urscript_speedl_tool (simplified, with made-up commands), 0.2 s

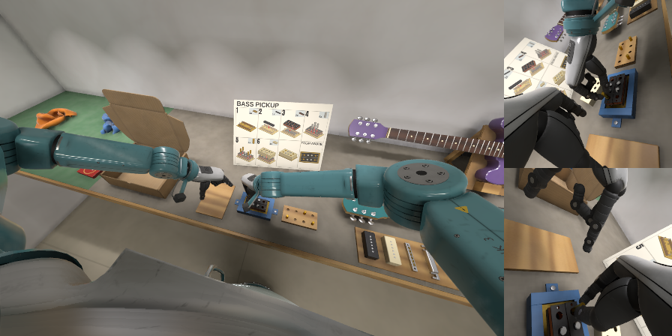R -8 570 338, 0 100 0, -49 0 87, 0, tips 15 39 124, 17 57 125, 7 45 63. L -127 522 328, 0 100 1, -87 0 -49, 68, tips 15 10 124, 15 -103 125, 6 -43 74. Base. Head 16 50. Camera 1455, 0 77 64, 100 0 0

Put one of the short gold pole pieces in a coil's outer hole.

right: speedl(in_tool([0.000, 0.000, 0.012, 0.00, 0.00, 0.00]), a=5)
right: rq_move(255)
right: set_thumb([0.000, 0.000, 0.000])
right: set_index([-0.002, -0.006, 0.000])
right: set_middle([0.000, 0.000, 0.000])
left: speedl(in_tool([0.000, 0.000, 0.000, 0.00, 0.00, 0.00]), a=5)
left: rq_move(74)
left: set_thumb([0.000, 0.000, 0.000])
left: set_index([0.000, 0.000, 0.000])
left: set_middle([0.000, 0.000, 0.000])
set_base([0.000, 0.000, 0.00])
set_head([0.00, 0.00])
